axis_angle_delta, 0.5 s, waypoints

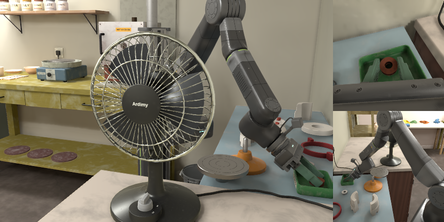R 742 18 27, 70 40 -59, 50 -87 0, 37. Camera 1213 -756 424, -83 50 -25, 52 86 1

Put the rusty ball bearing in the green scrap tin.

position: 0.0 -0.1 -0.7; rotation: -0.24 0.97 -0.01 0.2; gripper: 5.2
